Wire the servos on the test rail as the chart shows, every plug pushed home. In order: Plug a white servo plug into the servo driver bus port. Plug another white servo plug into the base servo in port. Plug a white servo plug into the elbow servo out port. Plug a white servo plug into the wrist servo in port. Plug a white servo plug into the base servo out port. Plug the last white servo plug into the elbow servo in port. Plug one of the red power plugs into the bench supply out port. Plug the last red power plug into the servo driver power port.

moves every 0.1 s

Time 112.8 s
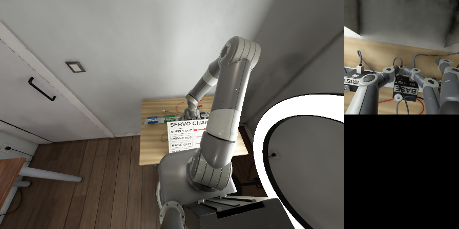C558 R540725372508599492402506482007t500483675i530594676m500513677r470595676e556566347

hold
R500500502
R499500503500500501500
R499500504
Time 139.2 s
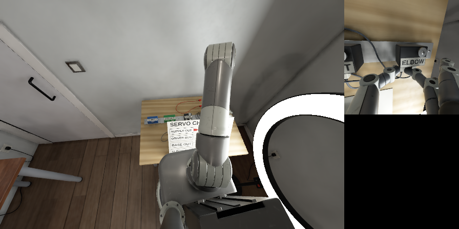C558 R599727382529596504595471509008t500484675i530606672m500516677r470595676e544572354

hold
R499499504
R499499500
R500500498
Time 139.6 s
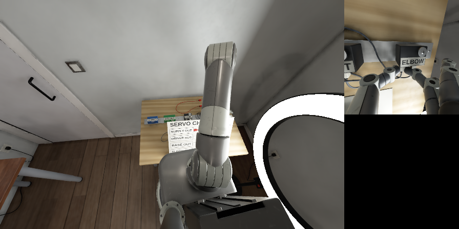C558 R599727381529596505595471509008t500484675i530607671m500516677r470595676e545572353

R500500497
hold
R499500498500500500500
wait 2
R499500499t500509496m500484494
R499500500t500501500m500499500
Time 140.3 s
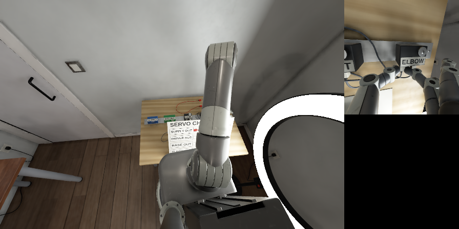C558 R599727381529596506595471509009t500484675i530607671m500516677r470595676e545572353

R499499500t500498500m500501500
R499499500
R499496499
R498492499
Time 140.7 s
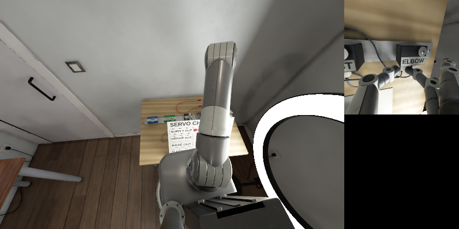C558 R599726381529596506595471509013t500482675i530607671m500519678r470595676e544571352

R497486498t500498500m500501499
R498482498t500497500i500502499r500504498
R499484499500498500500t500496500i500508494m500502500r500516491
R499489501500496501500i500507495r500519489
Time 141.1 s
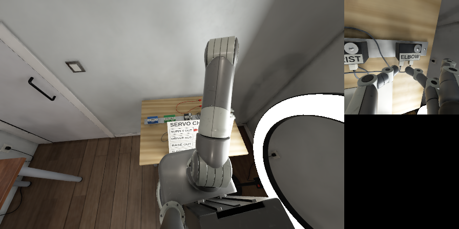C558 R598720380529595506595470510016t500480675i530609670m500519677r470600674e543565349

R497489503499491501500t500498501i500513490m500501501r500519488
R495487505499486502500t500494501m500505501r500514490
R493488507499480502500i500506495m500505501r500510492
R492490511499475503500i500505495m500504500
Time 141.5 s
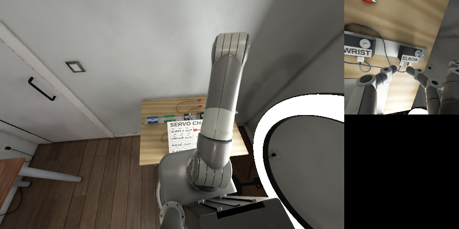C558 R596714383525596511591473531025t500475676i530620661m500523678r470621660e548559344

R491492513498472503500i500504496r500503497
R490494514498469503500i500504496
R489496516498468503500r500501499
R489498516498468502500
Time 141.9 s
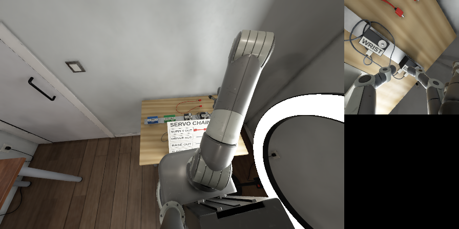C558 R591712389515597517568477570028t500473676i530624657m500525678r470624657e560556338

R489499516498468502500
R489500516498468502500i500501500
R489500515498468502500e535509490
R489501516498468501500e532512492
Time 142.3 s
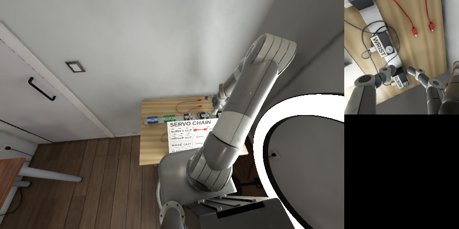C558 R586712395505598518531481593028t500473676i530625656m500525678r470625657e573558334

R488503516498468501500
R486504517497469501500
R486504517497469500500
R484506518498468499500
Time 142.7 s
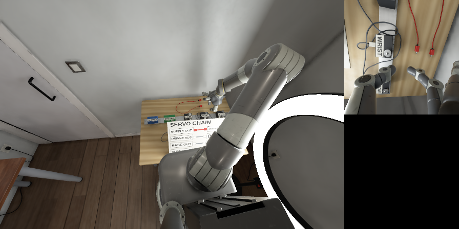C558 R580713403496599514477486596029t500473676i530625657m500525678r470625657e583566334

R483507519498468499500
R482508521498469499500
R481509521498471498500
R481511520498473498500
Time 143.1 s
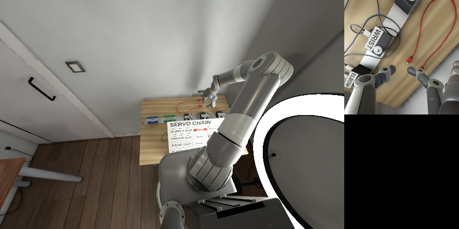C558 R571717412493599507434490574029t500473676i530625657m500525678r470625657e584576340

R484513517498478498500
R488514513499484498500
R493512508500491498500
R497509504500496499500
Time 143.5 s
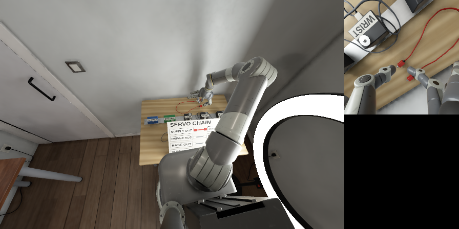C558 R566722418495600503417494555029t500473676i530625657m500525678r470625657e581584346

R499505502
hold
hold
hold
hold
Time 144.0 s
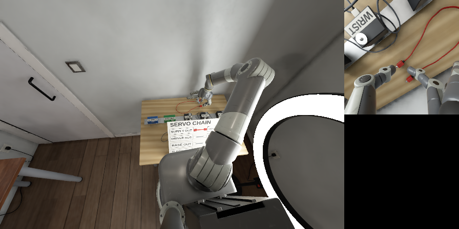C558 R566724418495600503416494554029t500473676i530625657m500525678r470625657e581585347

R499503499
R499507499500501500500
R499511499
R500513500500501500500
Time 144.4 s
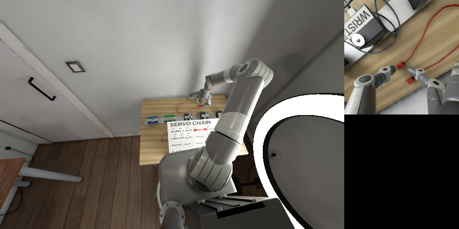C558 R566727418495600503417494555029t500473676i530625657m500525678r470625657e581587348

R500512500
R500509500
R500505499
hold
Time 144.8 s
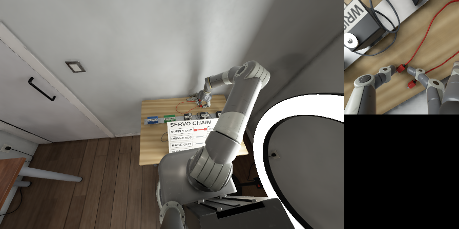C558 R566730418495600503417494555028t500474676i530625657m500525678r470625657e580590349

Rt500505500m500495500
hold
Rt500505500m500495500
Rt500505500m500495500
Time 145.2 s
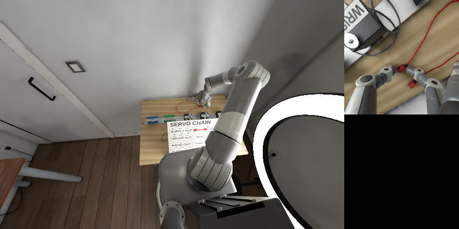C558 R566730418495600503417494555021t500477676i530625657m500521678r470625657e580590349

Rt500502499i500499501m500496499r500499501
Rt500506498i500496503m500491497r500495505
Rt500509496i500492506m500486494r500493506
Ri500493506r500493506
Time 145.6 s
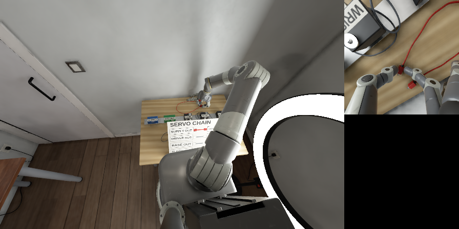C558 R566731418495600503417494555011t500480675i530620661m500515676r470621661e580590349

R501500499500501500500t500508498i500492506m500490497r500492506
R504500496500502500500i500492506m500491497r500492506
R507499492500504500500t500507498i500492506r500492506
R512499488500507500500t500507498i500492505m500490497r500492505
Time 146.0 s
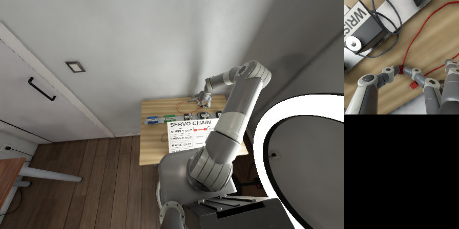C558 R567731416495600503419494558009t500482675i530611668m500514676r470611668e581589348

R512500489500507500500i500492505r500493504
R509500492500505500500i500493504m500489496
R505500495t500504499i500499500m500495498r500501500e506499496
R502500498500501500500t500499500i500504497m500500499r500504498
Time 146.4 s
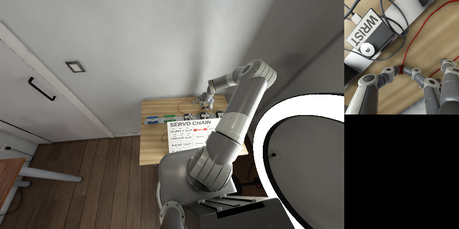C558 R571730413495600504424494564009t500482675i530603672m500514677r470606671e584587346

Rt500498500m500502500
Rt500497500i500504498m500503500
Rt500496500m500504500r500504497
Rt500493500i500505497m500506500r500509493
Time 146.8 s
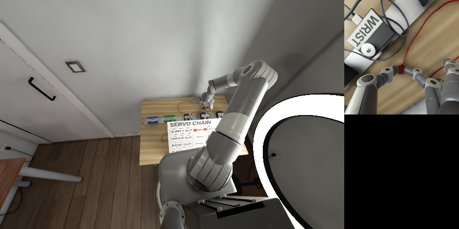C558 R572731412495600504424494565014t500480675i530609669m500517677r470605672e584587346

Ri500510493m500506501
Ri500512491m500505501r500516488
Rt500497501i500510492m500504501
Ri500506495r500510492
